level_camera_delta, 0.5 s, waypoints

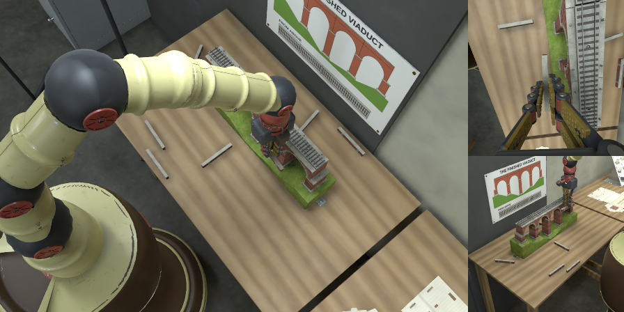R 66 1085 460, 1 100 0, 85 0 53, 9. Base. Camera 1298, -2 93 38, 100 3 0

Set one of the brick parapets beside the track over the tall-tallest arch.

R503459571500489501492 B500500500
